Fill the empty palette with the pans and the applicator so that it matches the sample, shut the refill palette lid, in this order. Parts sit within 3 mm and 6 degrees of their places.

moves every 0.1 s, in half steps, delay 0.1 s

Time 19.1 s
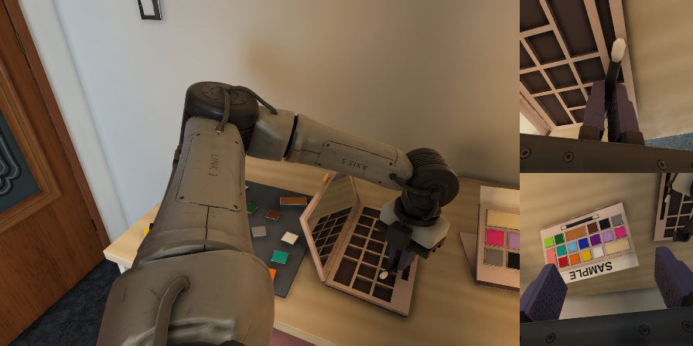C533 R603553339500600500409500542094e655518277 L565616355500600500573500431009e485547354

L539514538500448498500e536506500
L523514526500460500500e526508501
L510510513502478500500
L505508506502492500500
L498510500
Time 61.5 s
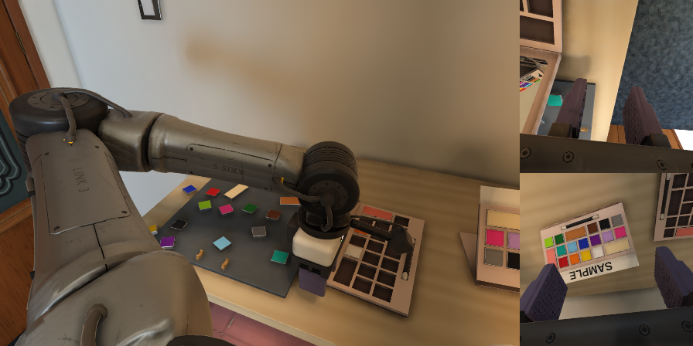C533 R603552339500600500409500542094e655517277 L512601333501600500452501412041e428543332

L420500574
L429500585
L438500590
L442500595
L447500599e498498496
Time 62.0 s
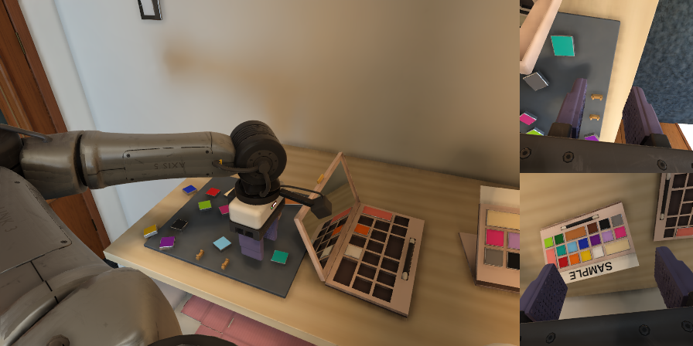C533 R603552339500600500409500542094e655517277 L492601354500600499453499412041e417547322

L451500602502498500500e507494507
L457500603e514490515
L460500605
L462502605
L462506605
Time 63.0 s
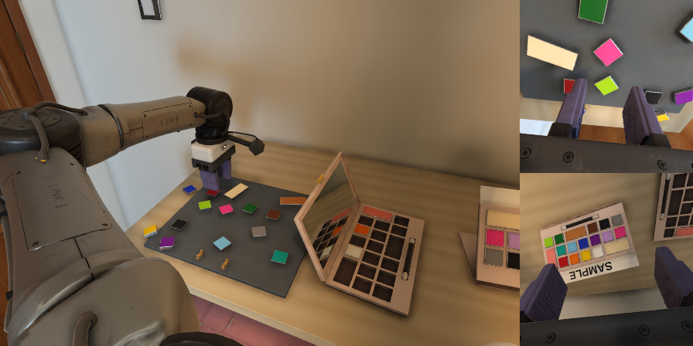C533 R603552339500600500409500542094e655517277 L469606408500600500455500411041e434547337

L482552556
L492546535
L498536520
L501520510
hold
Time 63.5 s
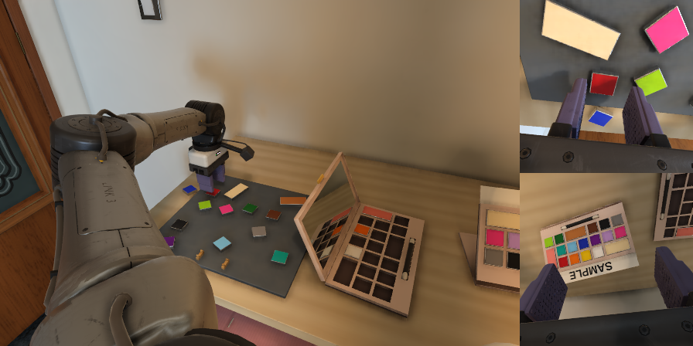C533 R603552339500600500409500542094e655517277 L465617419500600500455500411041e442552342

hold
hold
L504508500
L506516497
L506518497
L502516500
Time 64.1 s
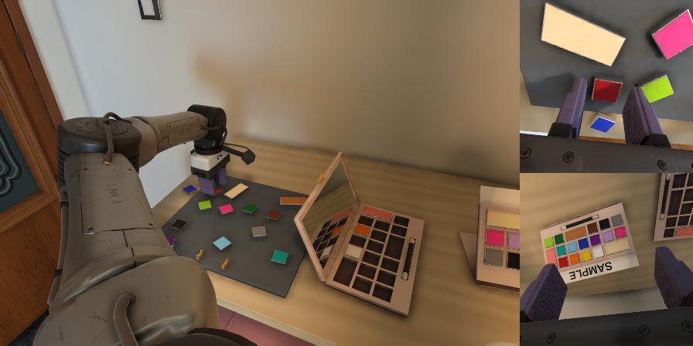C533 R603552339500600500409500542094e655517277 L466620418500600500454500411041e443553343

L500514500
L500512500500498500460
L500508500
hold
hold
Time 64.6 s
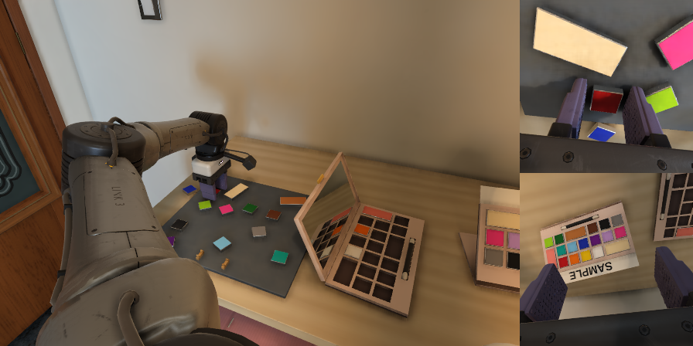C533 R603552339500600500409500542094e655517277 L466623418500600500455500411034e443554343

hold
hold
hold
L500488500
L502474498
L503464492e487474495
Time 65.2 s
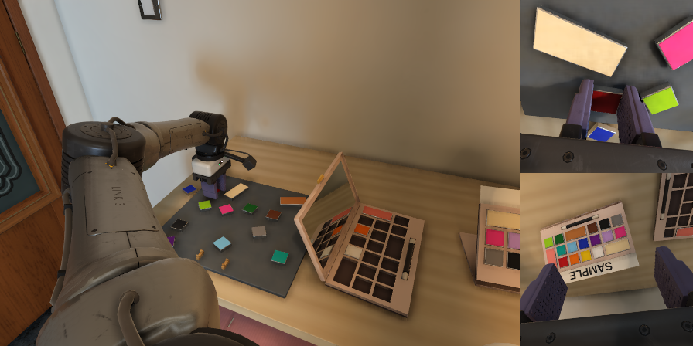C533 R603552339500600500409500542094e655517277 L466621418500600500455500411029e443553342

L506460481e479472488
L514452462
L521448441498502500500
L527454422
L534464410
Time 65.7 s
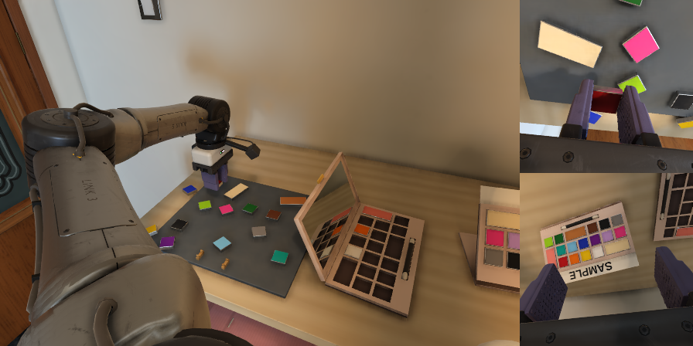C533 R603552339500600500409500542094e655517277 L470609408499600500455500411029e432546336

L537474401
L537484399
L539490399
L539496399
L539498399500502498500
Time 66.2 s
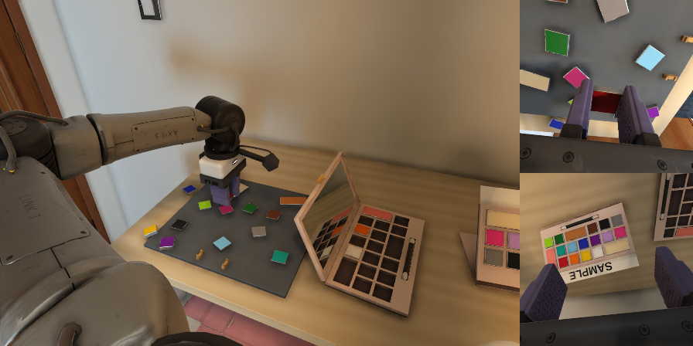C533 R603552339500600500409500542094e655517277 L480604382499600500455500411029e421546325

L541500399
L545500400
L547502404
L552502406498500500500e507492505
L556502407
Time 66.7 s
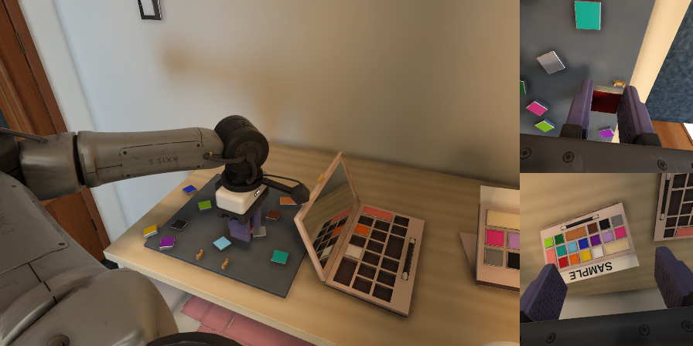C533 R603552339500600500409500542094e655517277 L491603356500600501454501411029e418547322

L564500412
L571500417
L580500428498502500500
L588500442e587484571
L597500471e603482573
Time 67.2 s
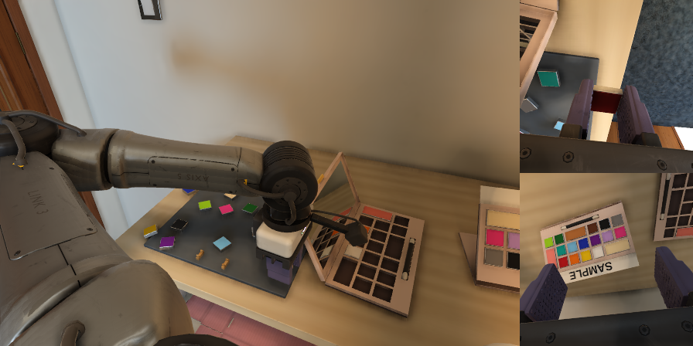C533 R603552339500600500409500542094e655517277 L510603334499600500453500412029e432544336

L601500503e608484566
L593502538e592490550
L582500563e577494536
L568500581e561496525
L559498590502502498500
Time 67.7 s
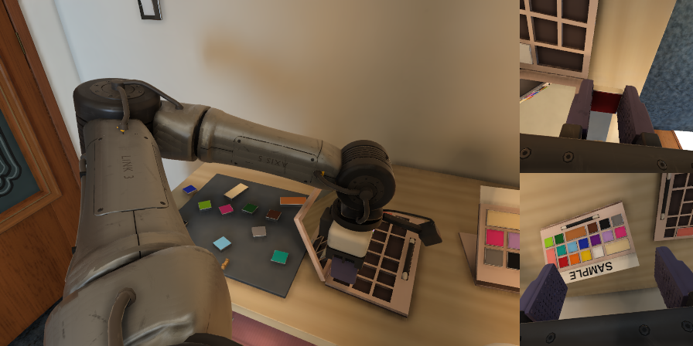C533 R603552339500600500409500542094e655517277 L534603341499600499453499412029e456541348

L551502597
L547502597
L544508600
L544514600
L541524596500502500500e562514513
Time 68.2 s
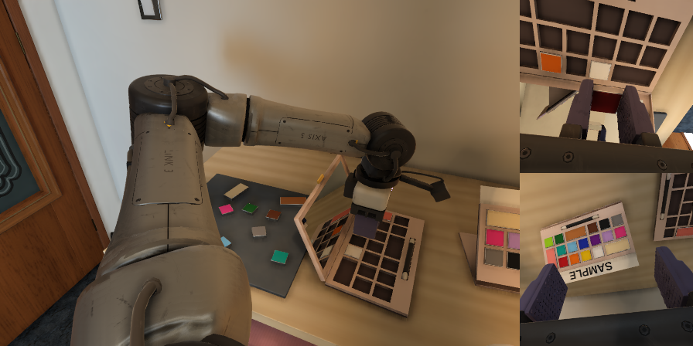C533 R603552339500600500409500542094e655517277 L548605367500600500452500412029e470544353

L539534592e566516511
L531544575e555528508
L522548556e545534505
L514542535e530522503
L506536521e518520500
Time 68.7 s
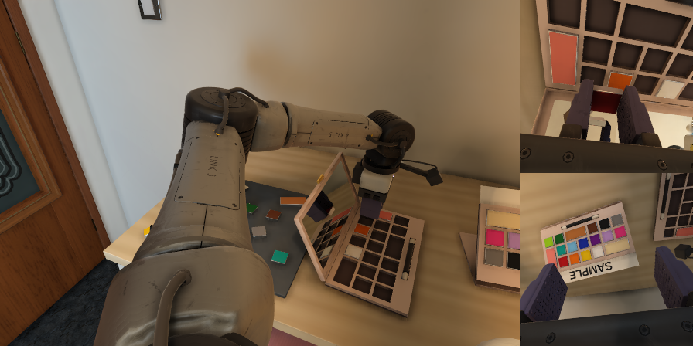C533 R603553339500600500409500542094e655517277 L557615386500600499452499412029e485550354

L501518510
L498510504
L498506500
L500506500
hold
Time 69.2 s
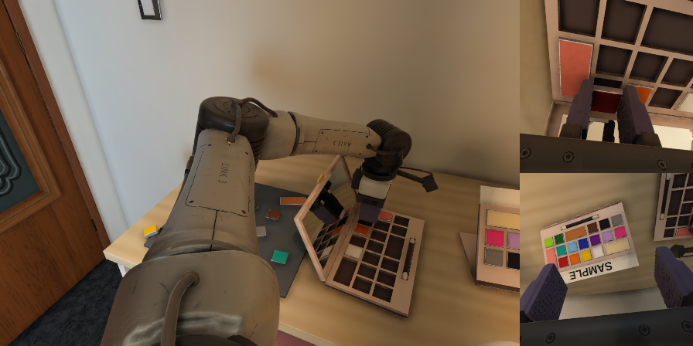C533 R603552339500600500409500542094e655517277 L557619388500600500452500412029e486552354

hold
hold
L498506498
L498512498
L498516498
L500512500
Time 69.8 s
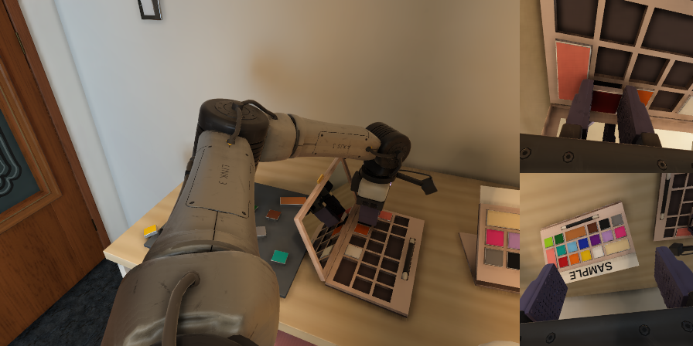C533 R603552339500600500409500542094e655517277 L557621388500600500452500412029e486553354

L500508500
hold
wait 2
L500500500500500500510
L500500500500500500508
hold
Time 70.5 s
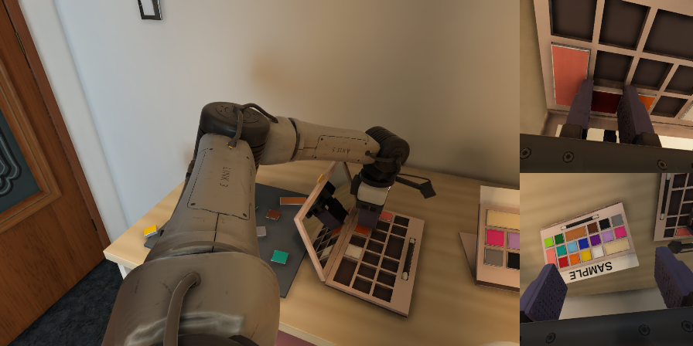C533 R603552339500600500409500542094e655517277 L557622388500600500452500412029e486554354

hold
hold
hold
hold
hold
hold
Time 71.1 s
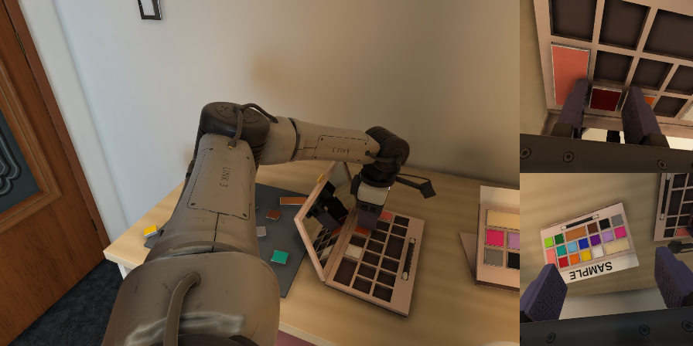C533 R603552339500600500409500542094e655517277 L557622388500600500452500412037e486554354

hold
hold
L500488500
L500476498500500500526
L497462494502502500500
L492454485502506498500
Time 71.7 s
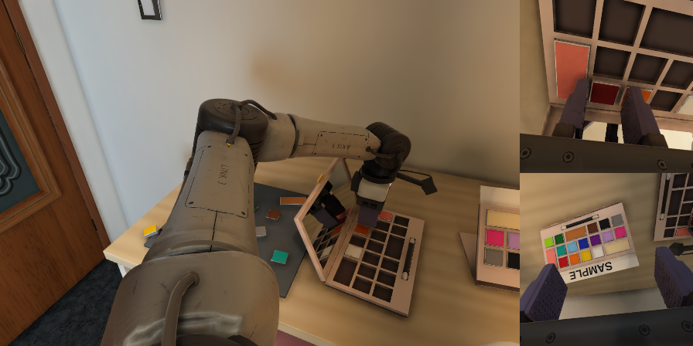C533 R603552339500600500409500542094e655517277 L557618387500600500451500413037e484551354

L484444466500508498500
L476440446500508498500
L467444425500508496500
L460454410500510496500
L454468401500512496500e432476484
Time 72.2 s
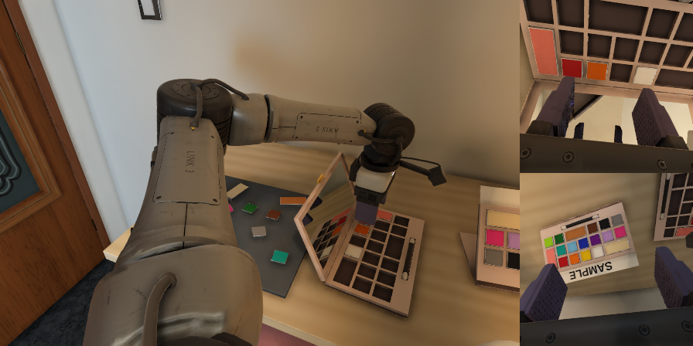C533 R603552339500600500409500542094e655517277 L550603371503600501444503417063e470543352

L452482399500512496500e433482481
L450492397500512496500
L450498395500514496500
L444500400500514496500
L435500405498512496500
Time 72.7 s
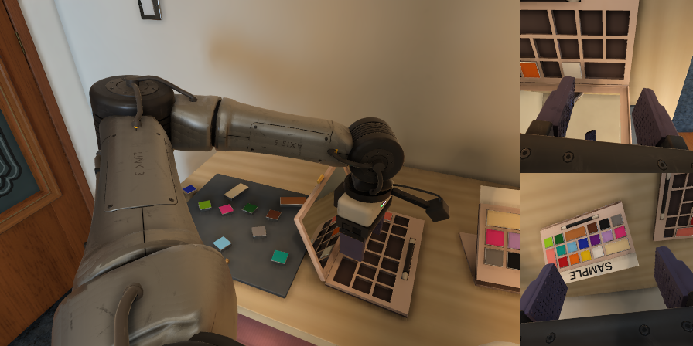C533 R603552339500600500409500542094e655517277 L536601344507600501435506425063e452542347

L420502420498512496500e417504459
L409502440500514496500
L399500477500514496500
L395500514498512496500
L396502540498512496500
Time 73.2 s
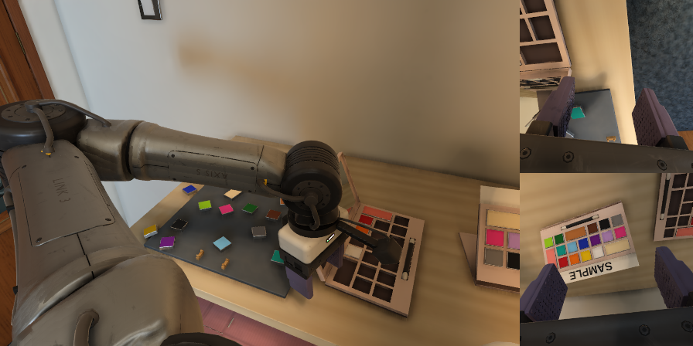C533 R603553339500600500409500542094e655517277 L512601333512599500427509433063e425545330

L401502553500512496500
L404500557500512496500
L404500559500514498500
L404500561500514498500
L404500561500512496500
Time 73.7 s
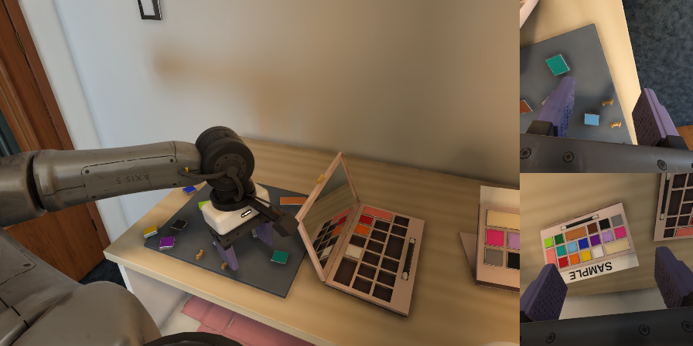C533 R603552339500600500409500542094e655517277 L485601349515599497419511442063e408550309

L404500561500512496500
L404500561500514496500
L407500563500514496500
L407504563500512496500
L409508563500512498500
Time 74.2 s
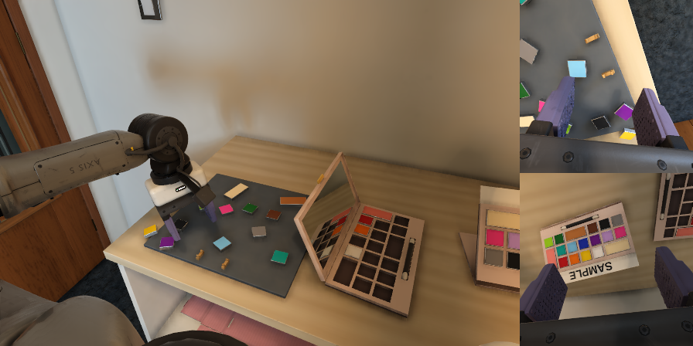C533 R603552339500600500409500542094e655517277 L457601367520598494413515452063e404551301

L409512563500514498500
L409522563500514496500
L414532558500512496500
L429542548500510498500
L448548538500508500500
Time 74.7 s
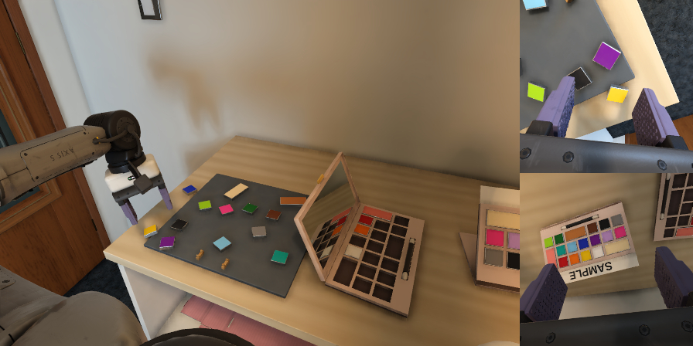C533 R603552339500600500409500542094e655517277 L436608380522597491409517461063e406551306

L468544524500508500500
L483534514500506500500
L495518507500504500500
hold
hold
